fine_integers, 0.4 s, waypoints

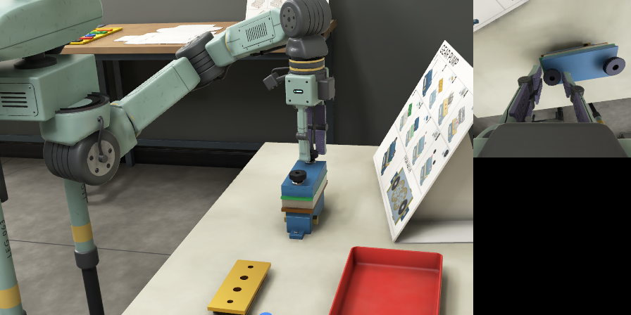R 648 111 983, 0 0 -100, -18 -98 0, 36. Base. Camera 920 -1076 1406, -31 89 -34, 95 31 -7
64806,11086,98252,31247,-2899,-22,3611,0,0,0

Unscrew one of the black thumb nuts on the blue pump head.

64809,11101,98236,31158,-3715,-25,2313,-7,1,0
